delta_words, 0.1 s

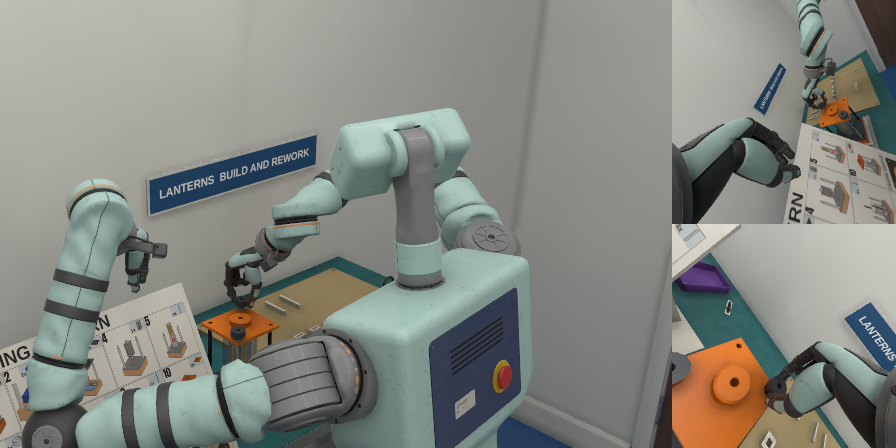R -128 784 1507, -1 100 2, -86 -2 52, 11, tips 13 23 104, 13 56 106, 6 37 52. L -264 634 1261, 1 99 17, -5 17 -98, 9, tips 13 -29 105, 18 -50 105, 4 -50 106. Base. Camera 957, 2 39 92, 100 -5 0

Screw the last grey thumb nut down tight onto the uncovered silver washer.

R left 1 up 1 cw 14 close 11t502509498i501490498m500500500 L right 0 close 1i500500499m500500500 B500500500
